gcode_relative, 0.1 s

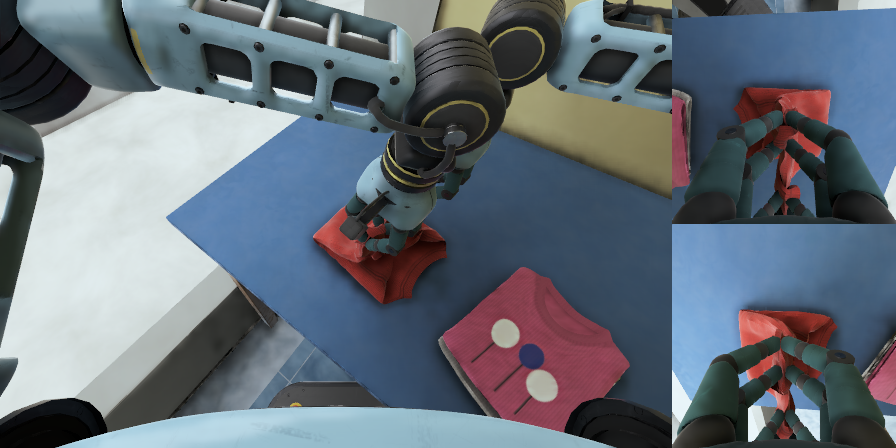R 432 -141 135, 9 12 -99, -68 -72 -15, 0, tips 18 -9 128, 19 4 126, -19 8 128, -19 -9 128. L 342 -58 135, 9 12 -99, 68 72 15, 0, tips 19 9 131, 19 -7 131, -19 -8 132, -19 8 133. Base. Head 0 56. Camera 124 -1 478, 56 0 -83, 0 -100 0

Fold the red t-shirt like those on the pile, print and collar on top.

T1 G91 G1 X-2.4 Y-2.8 Z-6.3 A0.7 B-1.0 C0.0 S0.0
T2 G91 G1 X-3.2 Y-2.4 Z-6.5 A0.7 B-0.5 C0.0 S0.0
